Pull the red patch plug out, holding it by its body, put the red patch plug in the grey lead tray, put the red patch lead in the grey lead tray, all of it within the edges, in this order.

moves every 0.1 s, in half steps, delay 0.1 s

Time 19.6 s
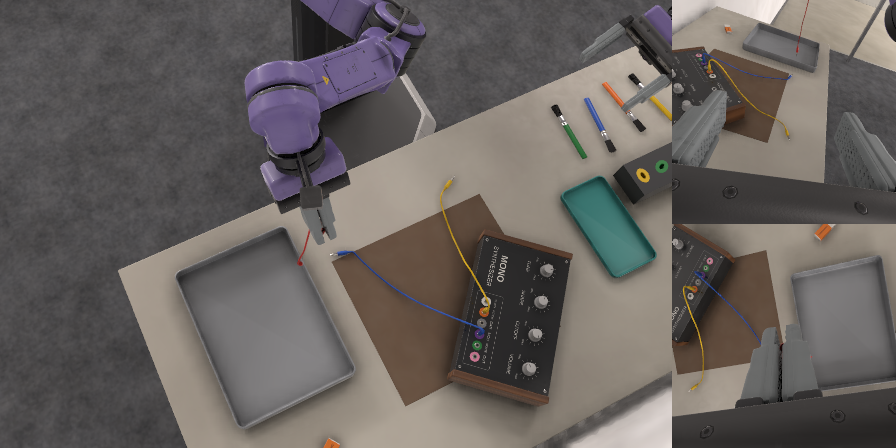C569 R497709325521589459409503460007e523710405 L610722396420531449444493583094e648680504

R399506506505526505500
R414504506505522503500
R430504506503520503500e479482486
R447504504503514503500
R464502503501510502500
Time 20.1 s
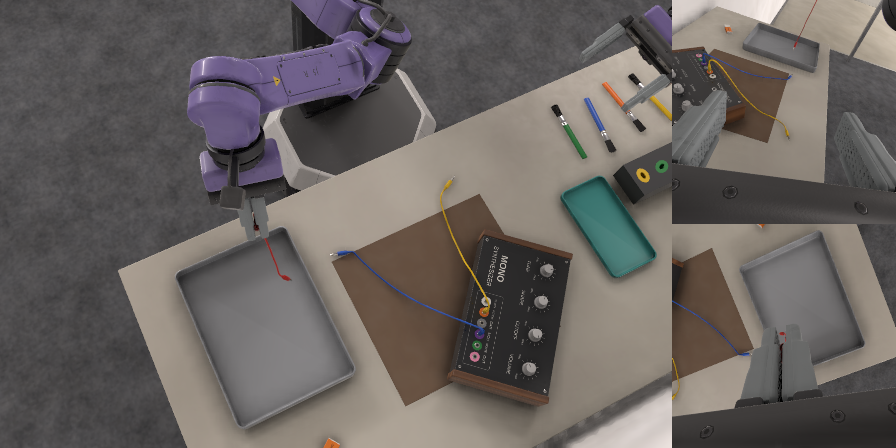C569 R475710327510591460402501478007e517707400 L610722396420531449444493583094e648680504

R481502503
hold
hold
R500502500
hold
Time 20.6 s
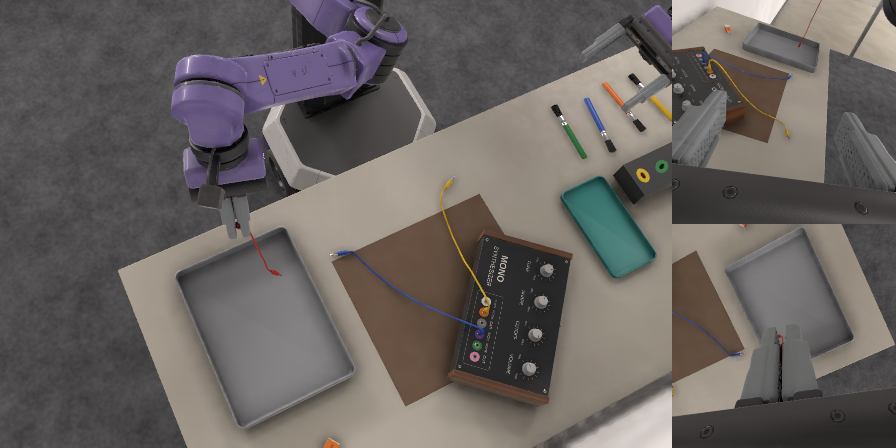C569 R471710327508591460402500483007e516706399 L610722396420531449444493583094e648680504

hold
hold
hold
hold
hold
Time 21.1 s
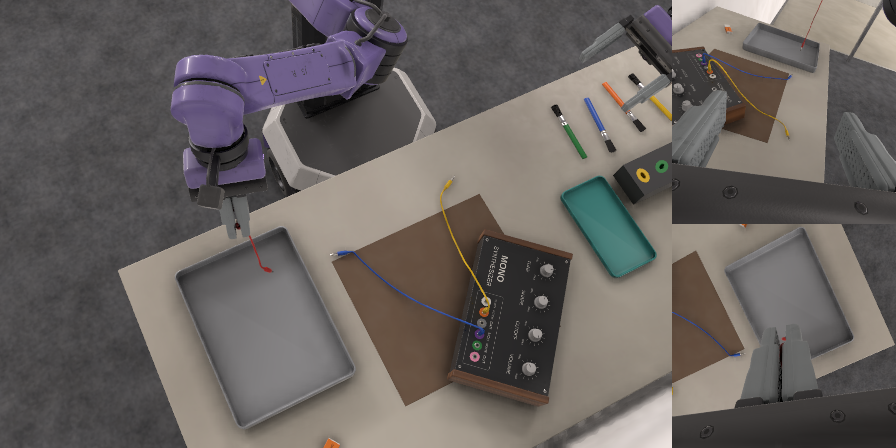C569 R471710327508591460402500482007e516706399 L610722396420531449444493583094e648680504

hold
hold
hold
hold
hold
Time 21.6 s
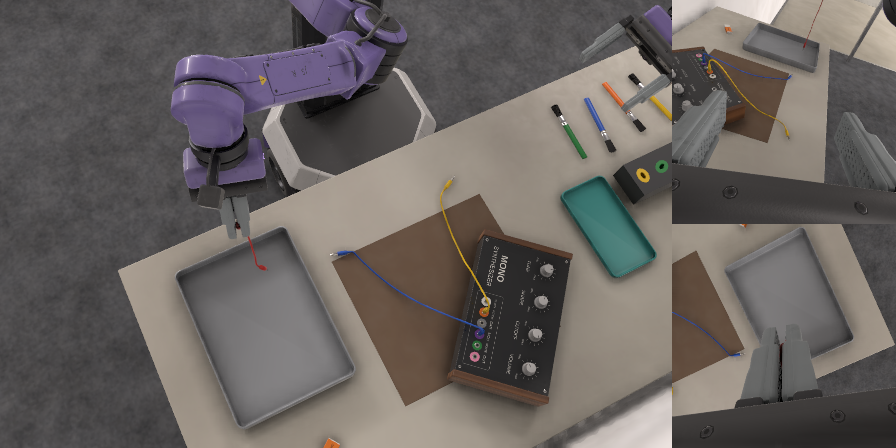C569 R471710327508591460402500482007e516706399 L610722396420531449444493583094e648680504

hold
hold
hold
hold
hold
